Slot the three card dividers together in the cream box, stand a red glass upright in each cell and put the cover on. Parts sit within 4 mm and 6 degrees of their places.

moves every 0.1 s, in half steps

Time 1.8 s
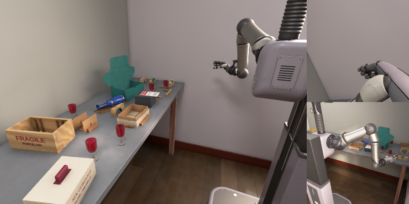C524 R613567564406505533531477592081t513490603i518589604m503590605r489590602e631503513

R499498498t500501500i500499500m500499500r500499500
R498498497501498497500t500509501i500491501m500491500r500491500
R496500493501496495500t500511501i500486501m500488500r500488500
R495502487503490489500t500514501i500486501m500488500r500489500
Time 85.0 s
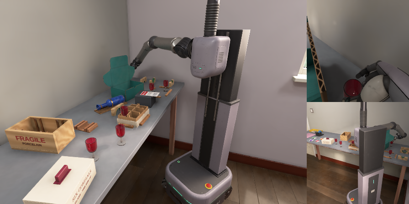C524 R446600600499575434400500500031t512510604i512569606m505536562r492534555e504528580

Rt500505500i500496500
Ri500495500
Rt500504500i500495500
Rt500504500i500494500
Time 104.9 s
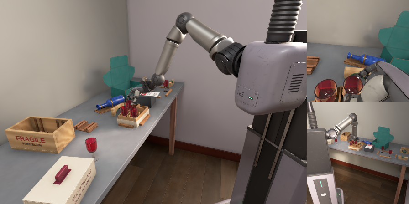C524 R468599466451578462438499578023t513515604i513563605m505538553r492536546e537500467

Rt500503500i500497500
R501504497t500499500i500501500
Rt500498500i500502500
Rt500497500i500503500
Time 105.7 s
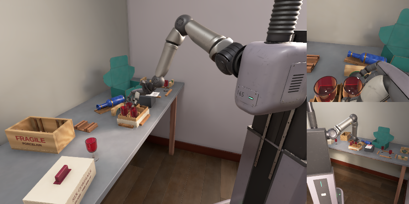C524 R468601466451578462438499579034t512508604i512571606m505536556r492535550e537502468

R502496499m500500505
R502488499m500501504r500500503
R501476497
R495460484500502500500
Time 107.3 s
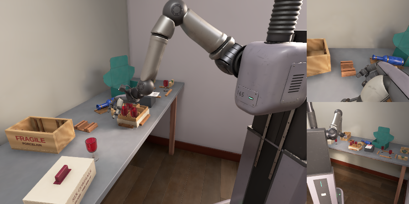C524 R453591419445577468449499586036t512506604i512572606m505537562r492534555e519492422

R465500361498510501500
R467502364498510501500
R468502369498508501500
R470508381498508501500
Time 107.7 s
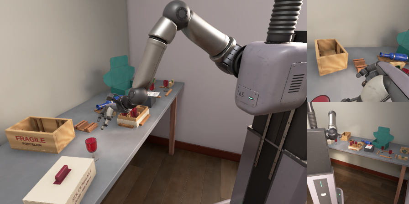C524 R447591396443577471454500589036t512506604i512572606m505537562r492534555e519496404

R473512398498508501500
R483518427
R490520455
R497514479
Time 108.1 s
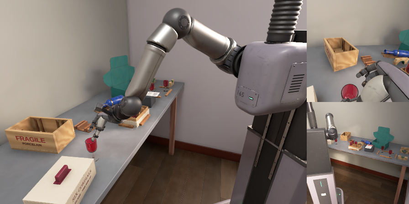C524 R443594382442577473457500590036t512506604i512572606m505537562r492534555e518503396

hold
hold
hold
hold
R499504503
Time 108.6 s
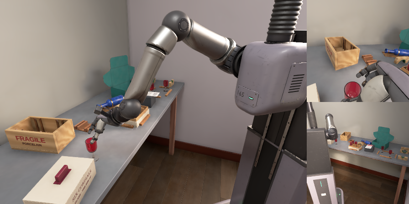C524 R443595381442577473457500590036t512506604i512572606m505537562r492534555e518504395

R497512506
R495524507
R497532506t500505500i500497500
R498534504t500506500i500496500
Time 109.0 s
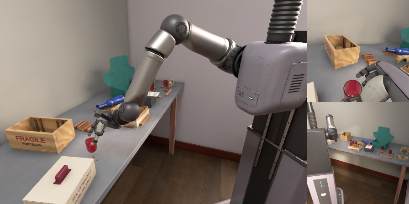C524 R442599383442577473457500590034t513508604i513571606m505537562r492534555e516506395

R501528502i500496500
R502518499t500505500i500496500
Ri500495500
Rt500504500i500495500
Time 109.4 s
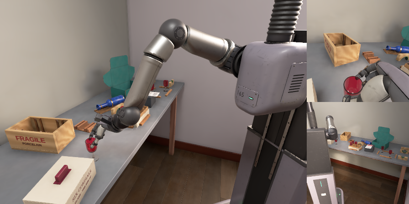C524 R442602383442577473457500590026t513513604i513565606m505537562r492534555e515509395

Rt500504500i500495500
Rt500500501i500499500
Rt500503500i500495499
Rt500508499i501491499m500500498r500500498
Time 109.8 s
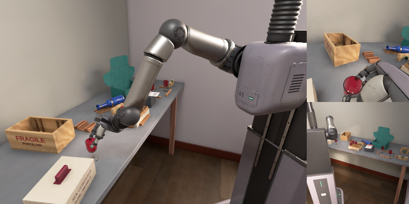C524 R442602383442577473457500590024t513514605i512563605m505537562r492534555e515509395

Rt500510498i501490498m500500497
R502496499t500511498i501489498r500500497
R502488499m500500497
R502472499t501511498r500500498
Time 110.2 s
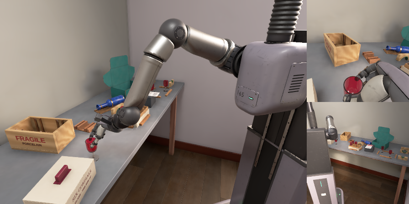C524 R442601383442577473457500590022t512515604i512562605m505537558r492534552e515509395

R503444501m500500497r500500498e517458502
R503416501
R507388508501500502500m500500497r500500498
R511374519
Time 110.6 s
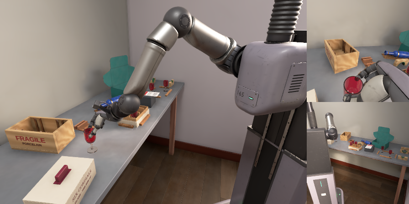C524 R442589383442576473457500590022t513515604i512562605m505537555r492534550e519501396

R525390550501496502500m500500498r500500498
R542420584500494500500
R556454613500490500500
R563478628500490500500t500511498m500501499r500501499
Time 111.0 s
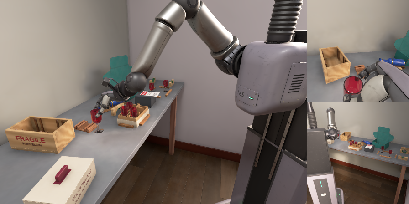C524 R447577393442576471455499589022t513515604i512562605m505537554r492534549e525487404

R566492633500490500500
R567498635500490500500
R567500632499490498500
R567500632499488498500r499501499
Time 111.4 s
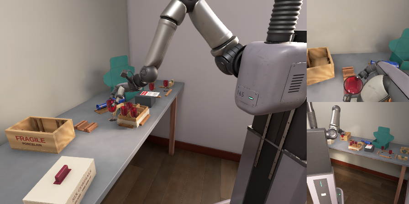C524 R458576417444576468450500586023t513515604i512562605m505538553r492535548e530481422

R567500632500488500500
R567500632500488500500
R569500631500488500500
R568500629500488500500e582504617
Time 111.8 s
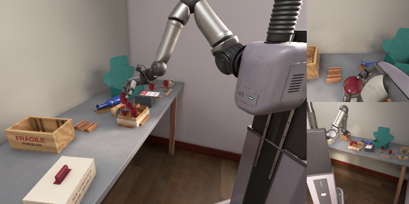C524 R468576438446576464444500583023t513515604i512562605m505538553r491536547e538480445

R567502628502488499500e581502592
R563506625502490499500e565500560
R554524605502492499500e532508539
R542540580502494499500e499520526
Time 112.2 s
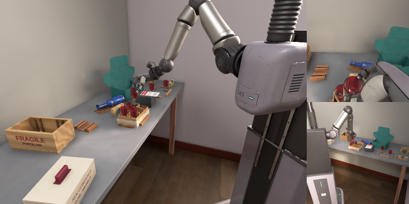C524 R477578457448576461440500580023t513515604i512562605m505538553r491536547e549480457

R526548545e477526516
R513544522e467526507
R504528507e473518502
Re484510500
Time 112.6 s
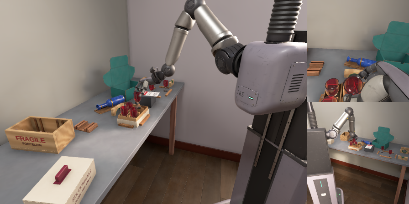C524 R480584462449576461439500579023t513515604i512562605m505538553r491536547e546484459

hold
hold
hold
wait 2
R500498496
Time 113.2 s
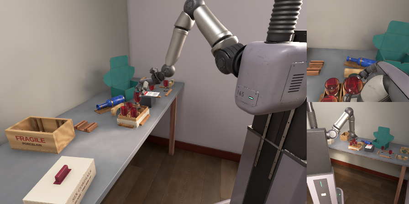C524 R479585462449576461439500579023t513515604i512562605m505538553r491536547e545484459

hold
hold
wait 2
R501506497e492506498
R500514496e481510495
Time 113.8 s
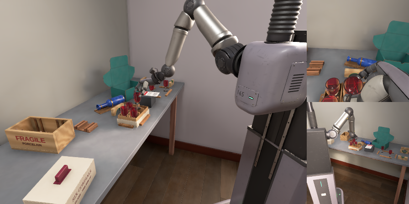C524 R479585461449576461439500579023t513515604i512562605m505538553r491536547e544484459

R500526496e468518493
R501538497e463528501
R502552499e460544511
R502560499
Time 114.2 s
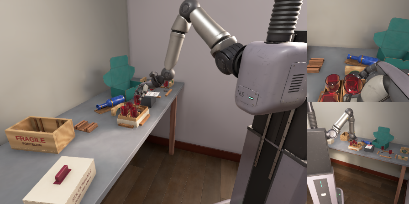C524 R479590461449577461439500579023t513515604i512562605m505538553r491536547e539488458

R503560501
R502552499
R502540499
R502528499t500508499i502492499
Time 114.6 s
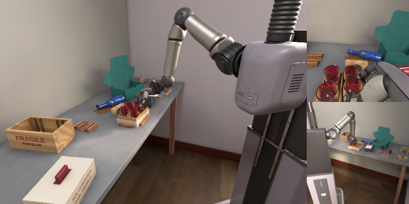C524 R479599461449576461439500579023t513515604i512562605m505538553r491536547e535496462

Rt500503500i501497500
R501504497t500499500i500501500
Rt500498500i499502500
Rt500497500i499503500
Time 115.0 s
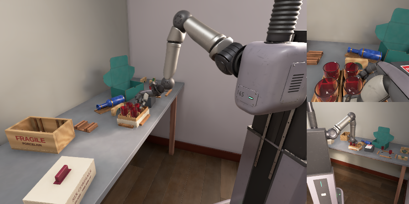C524 R479601461449577461439500579025t512513604i512564605m505538553r491536547e534498463

Rt500496500i499504500
Rt500494500i500507500m500499504r500499504
Rm500499506
Ri501504500m500499506r501499505
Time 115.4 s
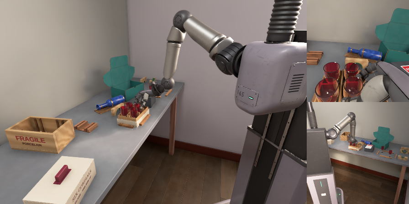C524 R479601461449577461439500579033t512508605i512570605m505537556r491535550e534497462

R502496499m500500505r501499504
R502488499m500500504r500499504
R501476502
R505460516500506500500r500500502
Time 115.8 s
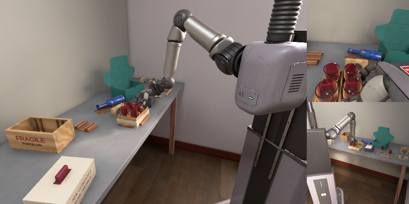C524 R479600461449576461439500579035t512507604i513572605m505536562r491534555e535496462

R509448536500514500500
R518452571500526500500e520460479
R523464600500538500500e509472479
R526480621498546501500e502488487
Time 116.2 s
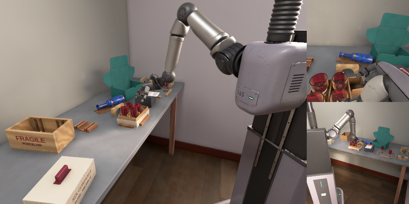C524 R481593470445576466448500585035t512507604i513572605m505536562r492534556e538490459

R526488628499550503500
R528494632501552502500
R528496632501552502500
R528498632501552502500
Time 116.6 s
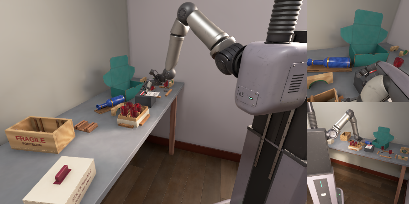C524 R485591491437576482472500596035t512507604i513572605m505536562r492534556e538490459

R528498632500552500500
R528498632500550500500
R528498632501550502500
R528498632501550502500
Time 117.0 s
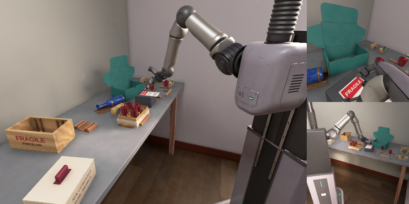C524 R489591513434576499499500600035t512507604i513572605m505536562r492534556e537494462

R527498630501552502500
R527498630501552502500
R526498628501552502500
R526500628501550502500
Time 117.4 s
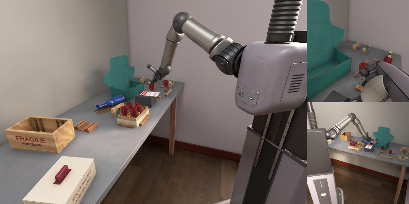C524 R493592534436575517527500596035t512507604i513572605m505536562r492534556e533500463

R525500627500550500500
R522504617500546500500
R517510601503540501500
R513516571503528501500
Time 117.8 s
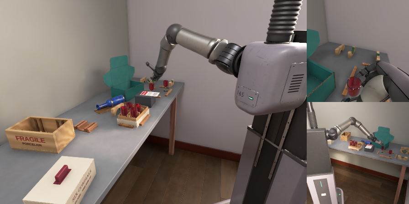C524 R497592554443575533550501586035t512507604i513572605m505536562r492534556e525513463

R509520543503518501500
R505514520
R504508507
R503502501500502500500
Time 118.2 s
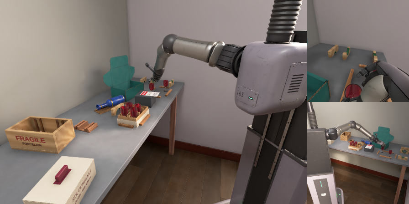C524 R498595560445575538557500582035t512507604i513572605m505536562r492534556e522522463

hold
hold
hold
R501504497
R501512497
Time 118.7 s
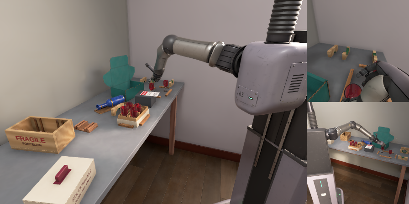C524 R498596560445575538557500582035t512507604i513572605m505536562r492534556e522523463

R502522496
R503530498t500504500i500496500
R503530498t500505500
R503526498i500496500
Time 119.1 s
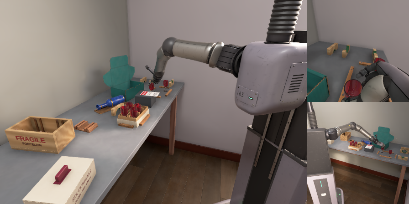C524 R498599560445575538557500582033t512508604i513570605m505536562r492534556e522526463

Rt500504500i500495500
Rt500504500i500495500
Rt500504500i500495500
Rt500504500i500495500
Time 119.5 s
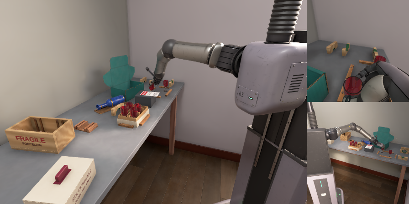C524 R499602560445575538557500582025t512513605i513564606m505536562r492534556e522528463

Rt500501500i500498500
Rt501505499i501494499m500500499r500500499
Rt501510498i501490498m500500497r500500497
hold
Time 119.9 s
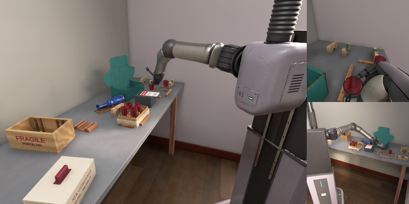C524 R499602560445575538557500582023t513514604i513563605m505536561r492534554e522528463

Rt501511498i501490498m500500497
R501488497m500500497r500500498
R501474497r500500498
R500446496t500510499m500500497r500500498
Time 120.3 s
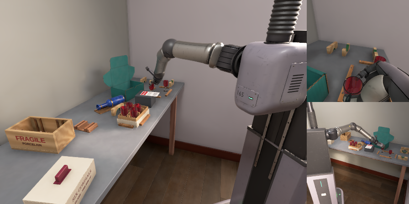C524 R498601560445575538557500582023t513515604i513562605m505537557r492534552e522527463

R498420489500498500500
R492396475500494500500m500500498r500500498
R487384454500490500500m500500498
R481392428500484500500
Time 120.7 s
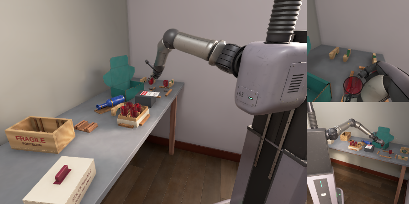C524 R497588557444575537555500583023t512515604i513562605m505537555r492534549e523514460

R473412402500480500500m500501498r500501498
R467442383500474500500
R460468371500470500500
R458486367500462500500
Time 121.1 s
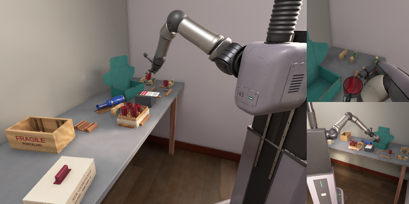C524 R493577543441575531546500589023t512515604i513562605m505537553r492535548e527497452

R458494367500458500500t501511498r500501499e538436478
R461496373501452502500e544444493
R463496380501450502500e546454503
R466498390500448500500e551464516
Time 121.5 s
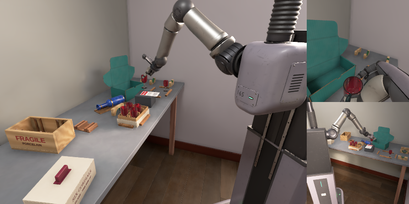C524 R486576520435574515522500597023t513515604i513562605m505538553r492536547e533487450

R467498399500448500500
R470498409500448500500
R471498415498450501500e544486528
R473498418498450501500e534490522
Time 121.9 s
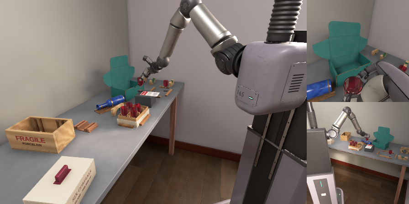C524 R481576505434575497495500600023t513515604i513562605m505538553r492536547e540483453

R473498421498450501500e521494513
R474498423500448500500e517498513
R475502425500448500500e513500514
R476504426500448500500e508506514
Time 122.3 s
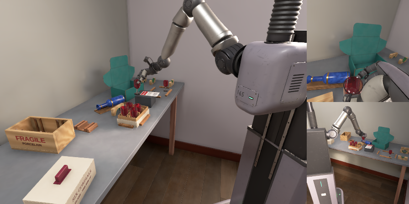C524 R477576492437575479468500595023t513515604i513562605m505538553r492536547e543482455

R477512428500450500500e497510511
R477524432500454500500e482520508
R479536440500458500500e470526508
R485540458500470500500e465530504
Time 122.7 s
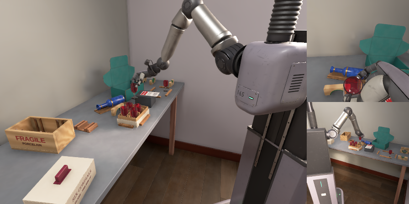C524 R473579481444575464445500583023t513515604i513562605m505538553r492536547e541484456

R492538475e466528501
R498526489e477520500
R501512495e486510499
Re496504500
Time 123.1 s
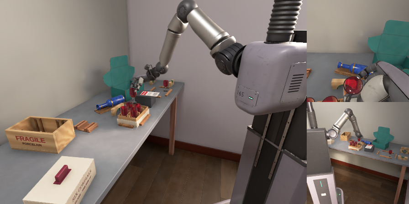C524 R472584478447575459439500579023t513515604i513562605m505538553r492536547e537488456

hold
hold
hold
R500504500
R500514500
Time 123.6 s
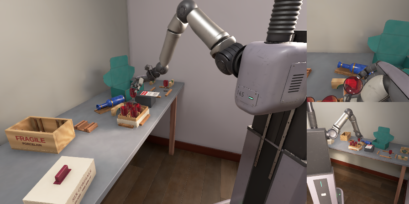C524 R472585478447575459439500579023t513515604i513562605m505538553r492536547e537488456

R500526500
R502538499
R502550499
R501558497
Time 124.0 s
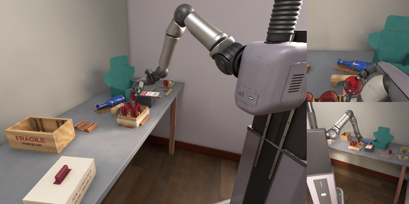C524 R472591479447575459439500579023t513515604i513562605m505538553r492536547e534492458

R502560499
R501554497
R502542499
R502528499t500508499i500492499
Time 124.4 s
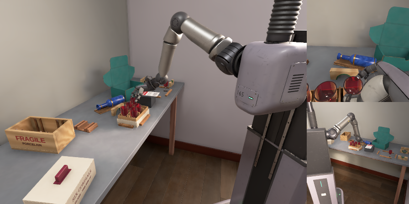C524 R472599479447575459439500579023t513515604i513562605m505538553r492536547e531499461

Rt500503500i500497500
Rt500499500i500501500
R501498497t500498500i501502500
Rt500497500i500503500
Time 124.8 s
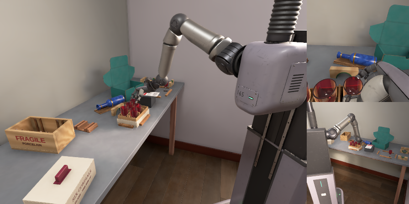C524 R472601479447575459439500579026t512513604i513565605m505538553r492536547e530501461

Rt500496500i500504500
Rt500493500i500507500m500499504r500499504
Rt500495500m500498506r500498505
Rm500499507r500498507
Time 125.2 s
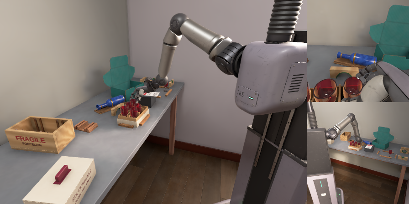C524 R472600478447575459439500579034t512507605i513571605m505536557r492534551e530501461

Rm500500505
Rm500501504r500500503
R502498499r500500502
hold
hold
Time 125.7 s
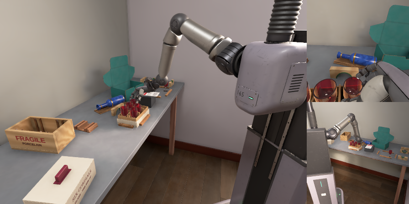C524 R472600479447575459439500579036t512506605i513572605m505537562r492533555e530501461

R502488499
R504476502
R511458515500506500500
R522448534500512500500
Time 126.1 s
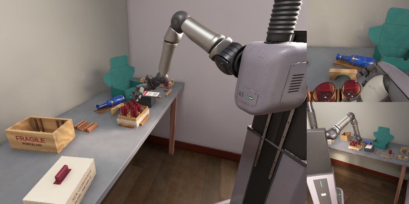C524 R473597480447575460440500580036t512506605i513572605m505537562r492533555e531498461

R540452565500524500500
R553464592500534500500
R565480612500542500500
R569490622500544500500
